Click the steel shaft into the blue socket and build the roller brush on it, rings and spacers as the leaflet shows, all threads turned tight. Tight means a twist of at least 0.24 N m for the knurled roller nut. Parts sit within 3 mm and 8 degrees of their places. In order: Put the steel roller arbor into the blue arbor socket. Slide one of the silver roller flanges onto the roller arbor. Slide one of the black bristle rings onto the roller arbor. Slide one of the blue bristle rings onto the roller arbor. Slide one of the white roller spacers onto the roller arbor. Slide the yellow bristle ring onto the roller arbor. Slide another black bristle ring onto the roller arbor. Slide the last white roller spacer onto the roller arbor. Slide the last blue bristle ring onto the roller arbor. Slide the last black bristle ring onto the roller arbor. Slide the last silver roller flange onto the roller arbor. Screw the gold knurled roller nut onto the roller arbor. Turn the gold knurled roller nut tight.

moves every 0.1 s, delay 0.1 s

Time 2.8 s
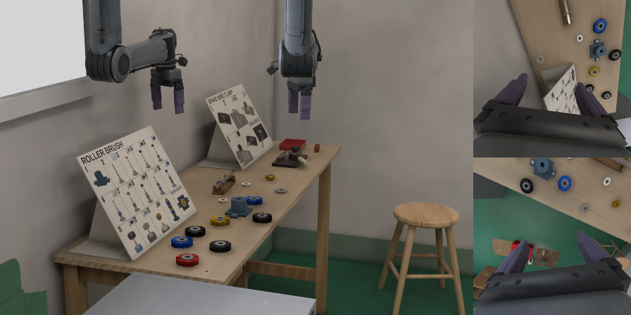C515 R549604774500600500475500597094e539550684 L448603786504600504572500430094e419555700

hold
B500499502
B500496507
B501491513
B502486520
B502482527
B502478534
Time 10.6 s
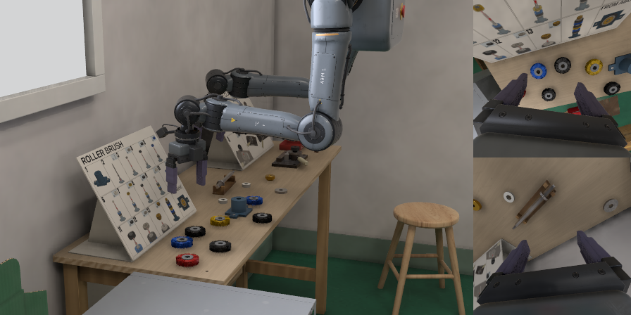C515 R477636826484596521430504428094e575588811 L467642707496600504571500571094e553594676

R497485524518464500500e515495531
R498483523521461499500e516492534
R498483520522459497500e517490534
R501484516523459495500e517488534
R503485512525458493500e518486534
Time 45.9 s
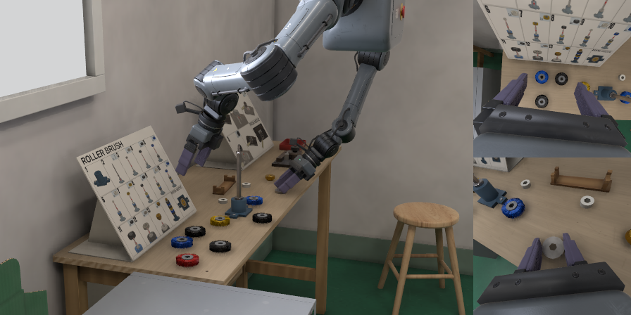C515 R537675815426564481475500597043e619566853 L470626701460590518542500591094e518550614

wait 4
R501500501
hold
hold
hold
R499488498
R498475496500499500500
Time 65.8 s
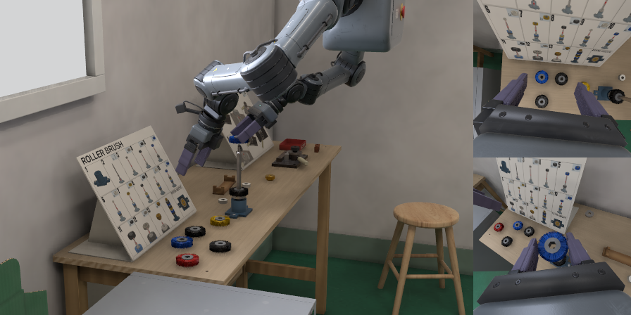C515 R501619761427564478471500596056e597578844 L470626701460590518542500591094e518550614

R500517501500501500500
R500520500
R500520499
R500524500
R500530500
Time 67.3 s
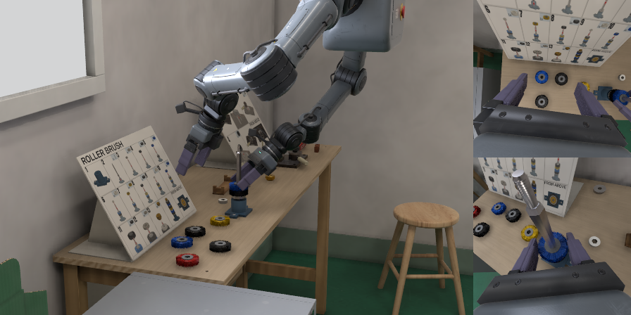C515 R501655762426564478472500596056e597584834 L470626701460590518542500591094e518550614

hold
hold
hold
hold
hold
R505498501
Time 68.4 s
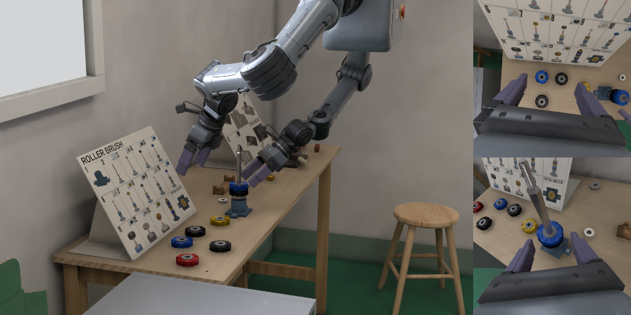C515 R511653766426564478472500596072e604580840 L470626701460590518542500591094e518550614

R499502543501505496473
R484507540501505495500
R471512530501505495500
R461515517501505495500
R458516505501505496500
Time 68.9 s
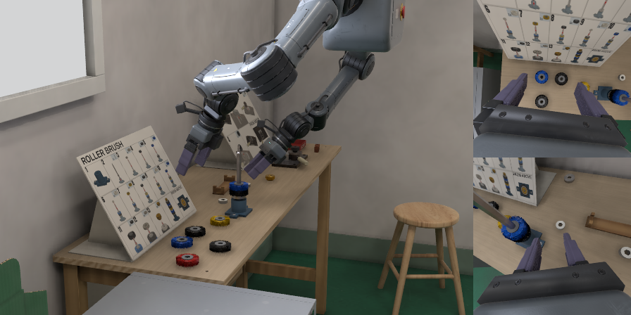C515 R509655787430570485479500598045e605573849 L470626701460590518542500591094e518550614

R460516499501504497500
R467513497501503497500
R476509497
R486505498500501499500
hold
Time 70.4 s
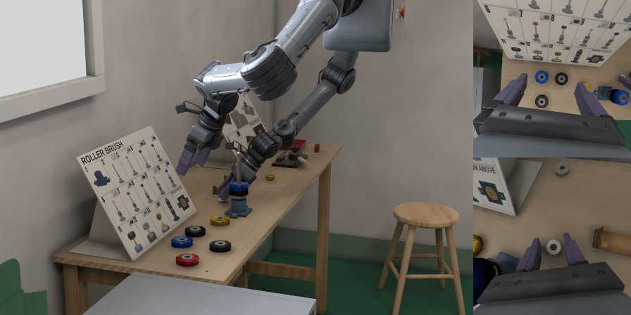C515 R488674787434574491486500599045e587583834 L470626701460590518542500591094e518550614

hold
hold
R500499501500500500460
R500500501500500500460
R500500500500500500460
Re503501498
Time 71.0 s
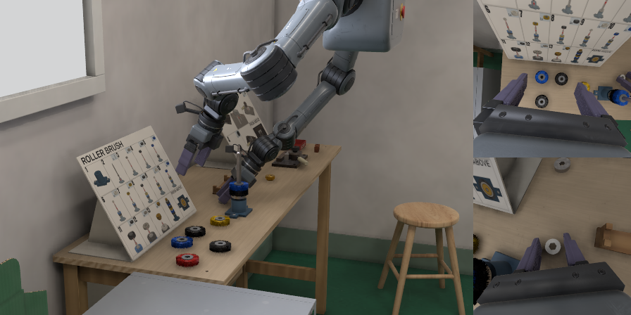C515 R488676788434574491486500599045e587583833 L470626701460590518542500591094e518550614

R500500500500500500469
hold
hold
R500500500
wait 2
R500489500
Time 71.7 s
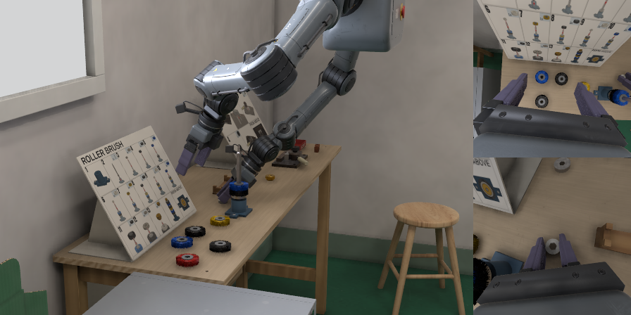C515 R488676787434574491486500599029e587583833 L470626701460590518542500591094e518550614

R500477499
R501466499500499500500
R501457497
R502453495500498500500
R503452493500497500500
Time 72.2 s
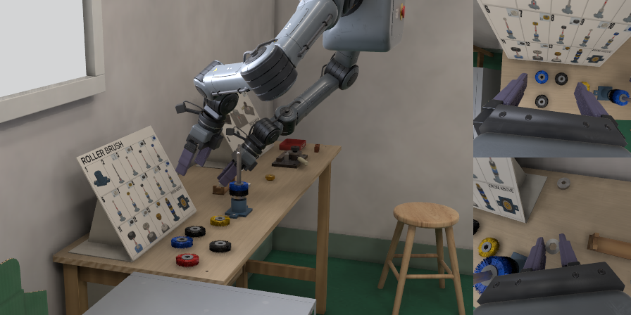C515 R489658786434574490485500599029e590580840 L470626701460590518542500591094e518550614

R503451492500497500500
R503452492500497500500
R504452491500497500500
R505453488500497500500e501494507
R509458481500497499500
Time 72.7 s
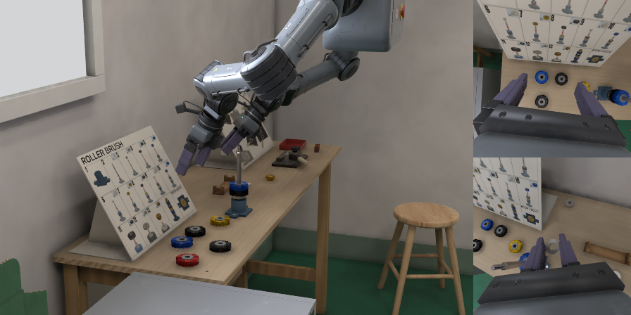C515 R491631782434574487480500598029e592573849 L470626701460590518542500591094e518550614

R514466472500497499500
R517479466500498500500
R518492464
R515500471500499500500
R510502481
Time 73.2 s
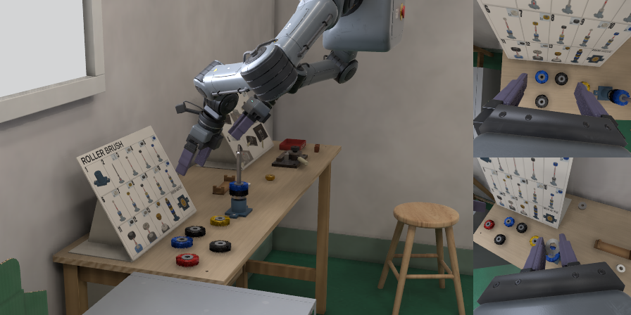C515 R499619765435575484476500597029e590575846 L470626701460590518542500591094e518550614

R505502491
hold
hold
hold
R500508500
R500516500
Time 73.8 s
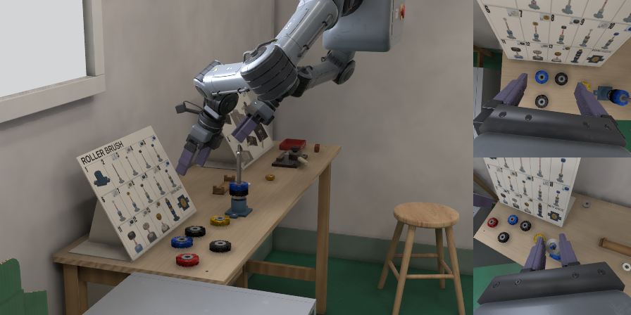C515 R501619762435575484475500597029e588576845 L470626701460590518542500591094e518550614

R500518500
R500519500e502503497
R500521500
R501525499
R500533500
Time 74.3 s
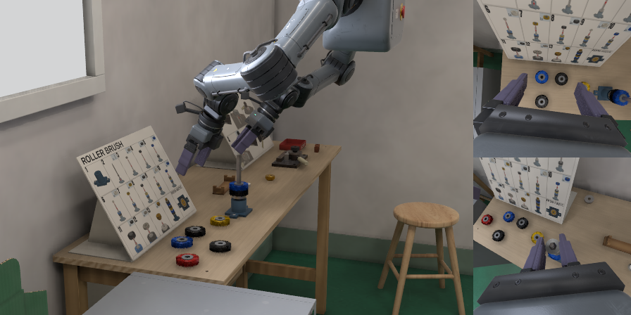C515 R501629762435575484475500597029e588577844 L470626701460590518542500591094e518550614

R500539500
R500537500
R500530500
R500521500
R500513500
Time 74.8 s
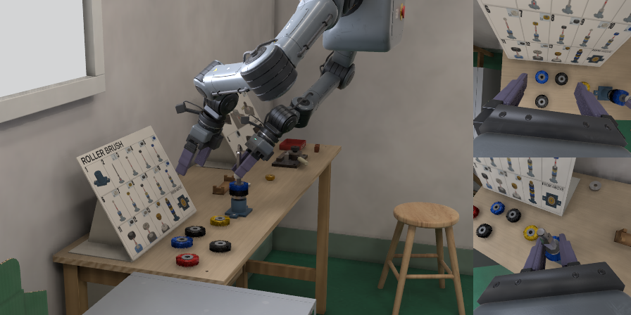C515 R501648762435574484475500597029e587580839 L470626701460590518542500591094e518550614

R500506500
hold
hold
R500501500500499500516 L503508508501502501500
L507517517502503502493
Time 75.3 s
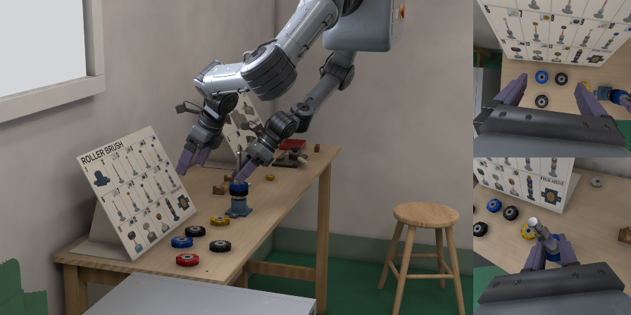C515 R501651762435574484475500597029e587580838 L470626701460590518542500591094e518550614

R500501500500500500500 L512526526502505503500
L514531532502507504489
L516534535503507505500
R502500500 L516535536503507505495
R510498503 L516535536503508505500
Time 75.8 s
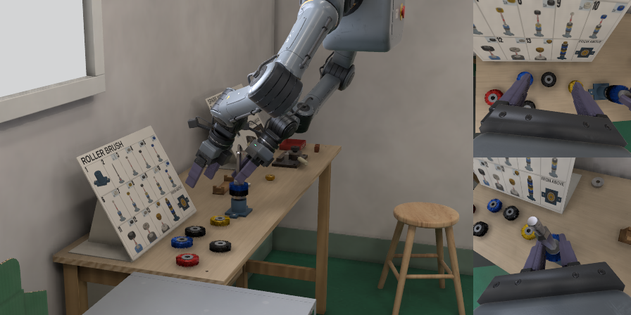C515 R501651762435574483475500597029e588580839 L477642717457586527552499585078e523564623

R519494507 L515534537504508505496
R529490513 L515533536504507505500
R533487520500501500508 L514530533503507505500
R524484531500505499500 L512524525502506504500
R512483539500509498508 L508516517
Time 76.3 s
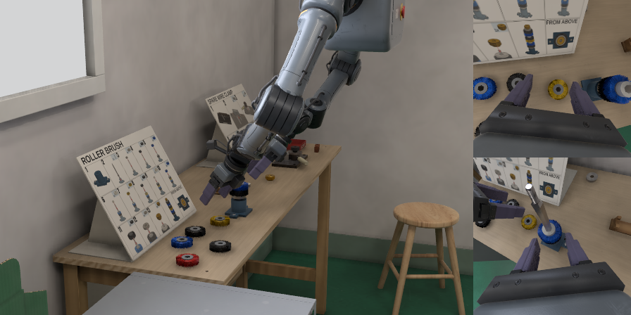C515 R513647767435574484475500597053e595576846 L485659735455581537563499578074e525575634

R503482543500510498500 L502507508501501501500
R499482546500511498508 L500502503501501501497
R497483547500511498500
R497482547500510499508
R498482548500510499500 L500500500500500500497
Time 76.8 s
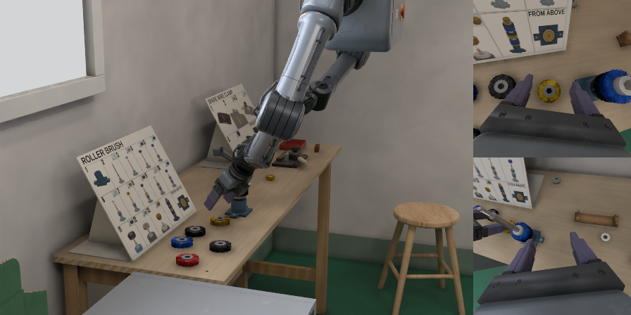C515 R516638791436577496494501600069e604563859 L487663739454579540566500575074e526578638

R499482547500511498507 L500500500500500500497
R498482547500511498500
R498483547501510498507
R498484545501509498500
R499485540500509498503
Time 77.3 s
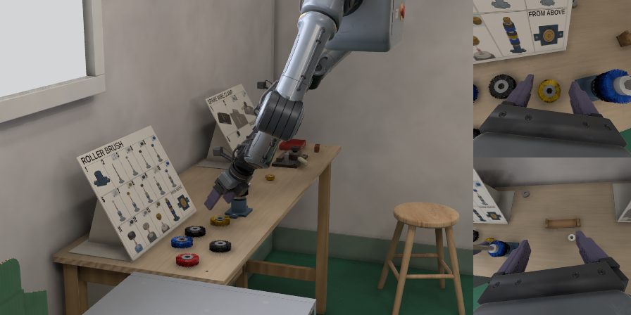C515 R516627817439579509514500599091e610547869 L487663739454579540566500575071e526578638

R500488531500507498500
R499492521500505499500
R499497510
R500499502
hold
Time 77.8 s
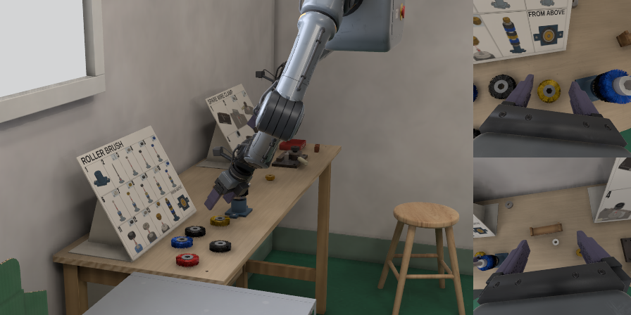C515 R516622832442580515526500597094e612538872 L487663739454579540566500575071e526578638

R500500500
L500501500
L500508500
L500516500
L501520500
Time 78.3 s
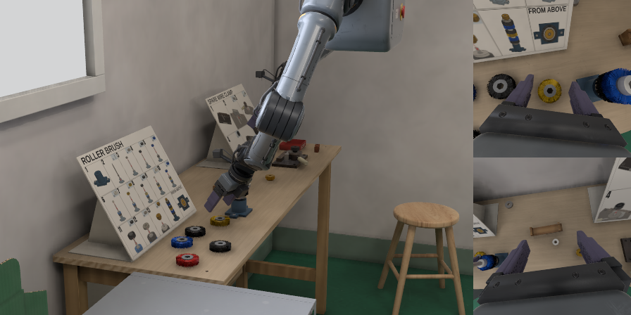C515 R516622832442580515525500597094e612538872 L487666739454579540566500576071e526578639

L501522500
L501519500
L501514500
L500507499
hold
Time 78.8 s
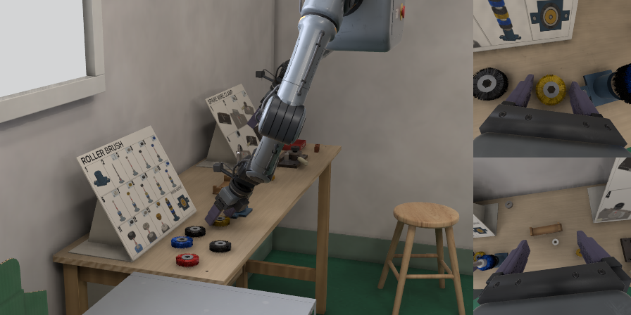C515 R516622832442580515525500597094e612538872 L487675739454579540566500575071e527581644

hold
L500500500499500500460
L500500500499500500460
L500500501500500500460
hold
L500500500500500500460
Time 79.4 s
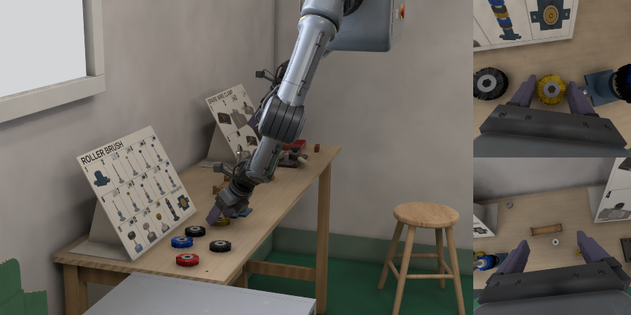C515 R516622832442580515525500597094e612538872 L487675739454580539566500575057e527581644

L500500500500500500490
L500500500500500500490
L500500500500500500490
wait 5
L500489500
L500477501500501500500
L500466501
L501457503500502500500
